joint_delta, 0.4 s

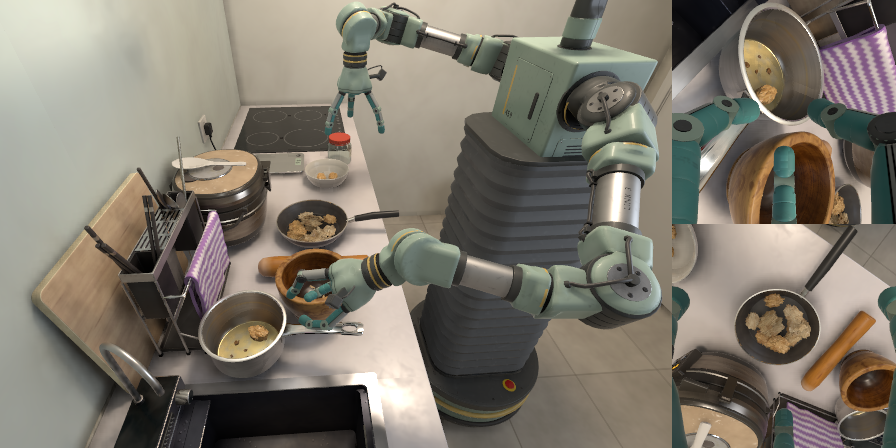R joints 104 24 -89 91 -117 118 118, 514 -91 328, 0 0 -100, 0 100 0, 142, tips 0 -82 147, 71 41 147, -71 41 147. L joints 41 57 -42 93 -143 49 7, 656 397 171, 80 -14 -59, 58 -10 81, 42, tips 0 29 147, 25 -15 147, -25 -14 146. Torso joints 483. Camera 622 831 689, -5 -79 -61, -100 7 0

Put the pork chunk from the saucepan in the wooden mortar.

L477476479408636393368501t500500500i500500500m500500500
